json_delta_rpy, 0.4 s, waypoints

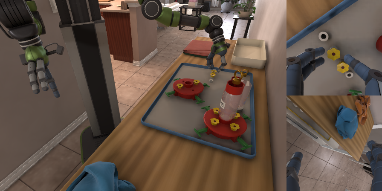R 492 -148 229, 64 11 -76, 77 -4 64, 126, tips 0 -75 146, 12 74 147, -12 74 147. L 291 666 52, 0 0 -100, 99 14 0, 39, tips 0 29 146, 12 -27 147, -12 -27 147. Base. Camera 1016 -7 510, -78 25 -57, 33 94 -5

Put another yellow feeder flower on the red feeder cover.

{"right": {"position": {"x": 0.0, "y": 0.4, "z": 0.0}, "rotation": {"roll": 0.0, "pitch": 0.2, "yaw": 0.1}, "index": {"index_x": 0.0, "index_y": -0.1, "index_z": 0.0}, "middle": {"middle_x": 0.0, "middle_y": -0.1, "middle_z": 0.0}}, "left": {"position": {"x": 0.2, "y": -0.1, "z": -15.8}, "rotation": {"roll": 0.4, "pitch": 0.0, "yaw": -0.1}, "grip": 0.20, "thumb": {"thumb_x": 0.0, "thumb_y": -7.1, "thumb_z": 0.0}, "index": {"index_x": 0.0, "index_y": 8.2, "index_z": 0.0}, "middle": {"middle_x": 0.0, "middle_y": 8.2, "middle_z": 0.0}}, "base": {"forward": 0.1, "left": 0.0, "turn_left": 0.0}}
